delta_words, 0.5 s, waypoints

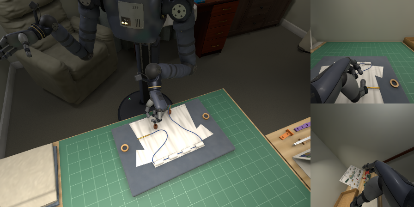R -540 416 554, 16 19 -97, -97 -12 -19, 96, tips 15 -12 123, 21 106 124, 4 106 125, -13 107 122, -28 104 102. L -24 686 436, -39 82 -42, -67 5 74, 6, tips 18 -32 106, 18 -62 108, 6 -43 74, -10 -40 66, -21 -39 59. Base. Camera 817, 0 79 61, 100 0 0

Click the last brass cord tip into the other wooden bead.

R right 0 L left 12 down 60 near 18 tipaway 6 cw 17 tipright 3t500500500i500500500m500500500r500500499l500500500 B500500500
